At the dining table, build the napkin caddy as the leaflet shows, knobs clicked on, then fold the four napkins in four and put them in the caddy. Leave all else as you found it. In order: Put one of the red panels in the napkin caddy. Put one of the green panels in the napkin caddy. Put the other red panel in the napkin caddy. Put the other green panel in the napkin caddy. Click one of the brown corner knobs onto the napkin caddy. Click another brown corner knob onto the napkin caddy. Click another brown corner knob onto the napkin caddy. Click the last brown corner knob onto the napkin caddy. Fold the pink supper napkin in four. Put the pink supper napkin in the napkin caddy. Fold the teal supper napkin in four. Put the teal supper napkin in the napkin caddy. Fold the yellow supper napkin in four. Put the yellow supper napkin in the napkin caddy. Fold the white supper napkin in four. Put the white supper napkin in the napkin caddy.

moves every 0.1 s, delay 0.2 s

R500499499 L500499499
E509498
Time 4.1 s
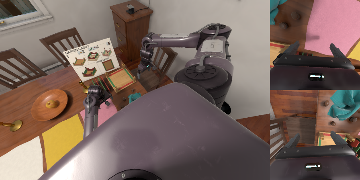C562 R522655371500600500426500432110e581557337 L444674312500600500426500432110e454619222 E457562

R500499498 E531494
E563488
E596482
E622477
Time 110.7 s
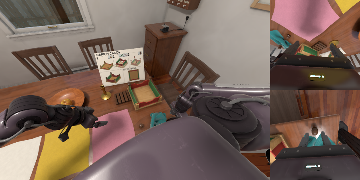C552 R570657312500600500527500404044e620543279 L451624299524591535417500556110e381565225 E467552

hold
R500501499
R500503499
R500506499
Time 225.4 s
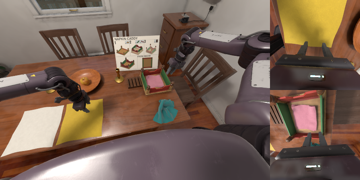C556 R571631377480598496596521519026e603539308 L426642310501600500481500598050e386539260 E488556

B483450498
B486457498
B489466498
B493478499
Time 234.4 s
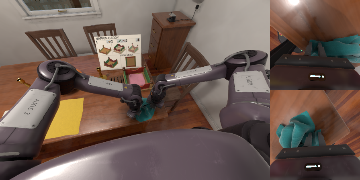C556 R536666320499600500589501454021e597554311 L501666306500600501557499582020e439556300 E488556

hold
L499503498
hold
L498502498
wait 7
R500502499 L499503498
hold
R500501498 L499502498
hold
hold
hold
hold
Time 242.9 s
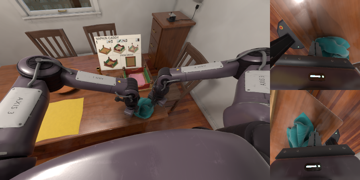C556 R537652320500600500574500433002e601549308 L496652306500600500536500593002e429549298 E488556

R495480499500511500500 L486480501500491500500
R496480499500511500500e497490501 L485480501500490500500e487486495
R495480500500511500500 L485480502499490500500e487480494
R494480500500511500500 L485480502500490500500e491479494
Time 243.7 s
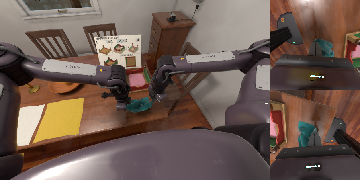C556 R533635321500600500547500412002e600540308 L483635308500600500507500600002e416536293 E488556

R491480502500506500500e489479502 L485480502500494500500e490481490
R491480502500505500500e490479501 L485480503500496500500
R490480502500504500500e490482501 L485481503500496500500
R489480503500503500500e487485502 L485481503500496500500
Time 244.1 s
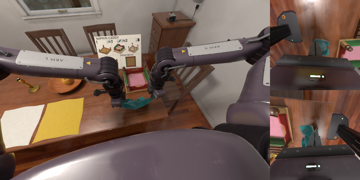C556 R530626322500600500536500407002e597530308 L477626310500600500495500600002e411528288 E488556

R488481504500503500500e487482502 L485481503500497500500e491485488
R488481503500504500500e488484501 L484481503500497500500e494480487
R488481503500504500500e489488501 L484481504500497500500e493484488
R489481503500503500500e488486500 L485481504500497500500e493489489
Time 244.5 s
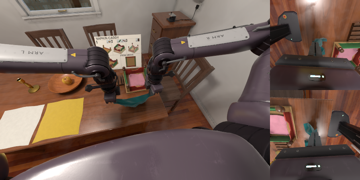C556 R525618324500600500531500405002e592523308 L471618312500600500490500599002e407521282 E488556

R489481503500503500500e487482498 L485481503500497501500e494487488
R488481503500503500500e487485498 L485481503500496501500e496483487
R488480503500503500500e488489500 L486481503500496500500e496486487
R489481503500503500500e488487498 L486482503500497500500e494491489
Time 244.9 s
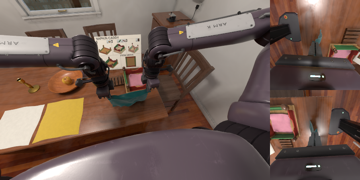C556 R520609326500600500526500403002e587516307 L464609314500600500485500599002e404515276 E488556

R490484503500503500500e488484496 L487484503500497500500e495494491
R493488502500502500500e491488497 L490488502e498494493
R496492500 L494492501500499500500e501493495
R499496500501501500500 L498496500
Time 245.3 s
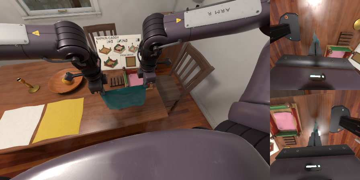C556 R516602328500600500521499402002e583510306 L458602316500600500480500598002e401511272 E488556

hold
hold
hold
hold
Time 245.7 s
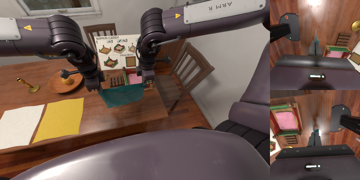C556 R515600328500600500520500402002e583510306 L457601316500600500480500598002e401510271 E488556

hold
hold
L501500498
hold
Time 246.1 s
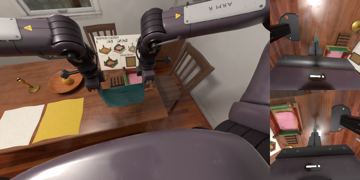C556 R515600328500600500520500402002e583510306 L457601316500600500480500598002e402510271 E488556

hold
hold
L500499499
hold
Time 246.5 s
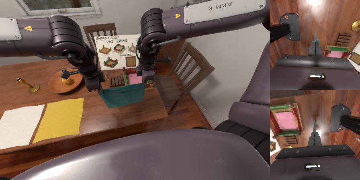C556 R515600328500600500520500402002e583510306 L457601316500600500480500598002e402510271 E488556

hold
hold
hold
hold
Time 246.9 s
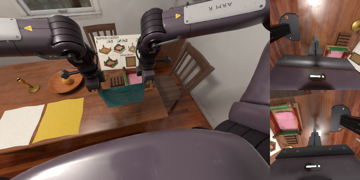C556 R515600328500600500520500402002e583510306 L457601316500600500480500598002e402510271 E488556

hold
hold
hold
hold
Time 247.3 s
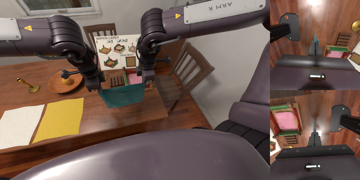C556 R515600328500600500520500402002e583510306 L457601316500600500480500598002e402510271 E488556

hold
hold
hold
B501503500
B504513500
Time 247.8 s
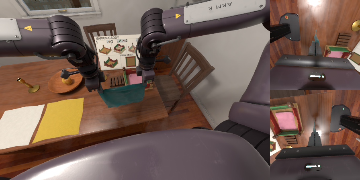C556 R515600328500600500520500402002e583510306 L457601316500600500480500598002e402510271 E488556

B508527500
B512539500
B515548500
B517554501
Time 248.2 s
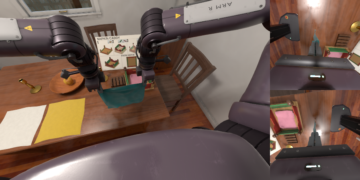C556 R514601328500600500520500402002e577510306 L456601316499600500480500598002e396510271 E488556

B518555500
B516552500
B514544500
B511534500
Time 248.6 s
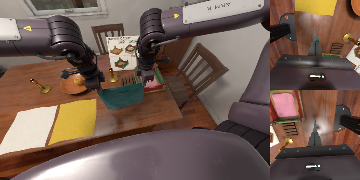C556 R515600328501600500520500402002e581510306 L458601316500600500480500598002e400510271 E488556

B507522500
R504500499
hold
hold
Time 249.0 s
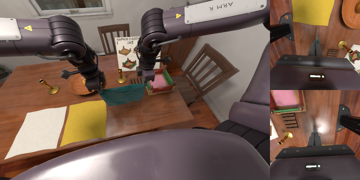C556 R516600328501600500520500402002e586510305 L458601316501600500480501598002e404510271 E488556

hold
hold
hold
hold
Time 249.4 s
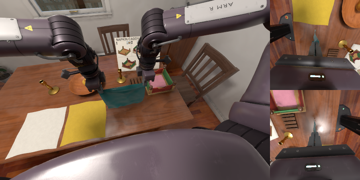C556 R515601328500600500520500402002e582510306 L457601316500600500480500598002e401510271 E488556

hold
hold
hold
hold
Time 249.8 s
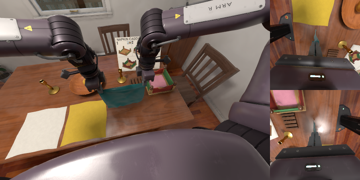C556 R515601328501600500520500402002e583510306 L457601316500600500480500598002e402510271 E488556

hold
hold
hold
hold
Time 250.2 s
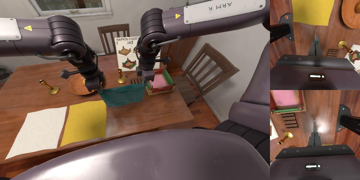C556 R515601328500600500520500402002e583510306 L457601316500600500480500598002e402510271 E488556

hold
hold
hold
hold
